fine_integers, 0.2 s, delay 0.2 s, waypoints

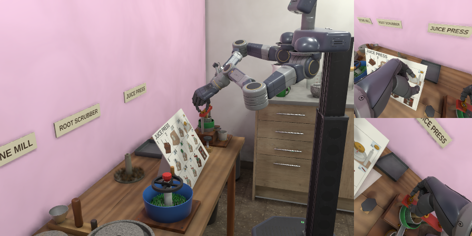R 550 -108 214, 0 0 -100, 100 -8 0, 11, tips 8 28 124, 17 65 125, 7 44 70, -10 41 62, -22 40 57. L 550 75 304, 29 -46 -84, -85 -53 0, 15, tips 15 -26 125, 15 -68 126, 6 -44 74, -10 -40 66, -21 -39 60. Base. Camera 400 1637 725, 16 -94 -30, -99 -16 -4
54963,-10797,21375,-23110,-21270,-5,1143,845,2807,12354,1681,6519,12536,654,4381,7035,-980,4104,6238,-2176,3969,5651,55029,7523,30426,24228,-13430,7179,1505,1488,-2577,12459,1498,-6809,12580,635,-4355,7399,-965,-4016,6604,-2100,-3891,5962,0,0,0

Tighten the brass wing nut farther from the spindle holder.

54906,-10992,24342,-22432,-21977,20,1535,1863,2578,12482,1470,6842,12550,644,4367,7365,-980,4106,6432,-2168,3968,5827,55017,7438,30440,24253,-13488,7182,1525,1498,-2502,12454,1482,-6825,12573,623,-4375,7341,-973,-4086,6511,-2163,-3981,5879,-1,19,8
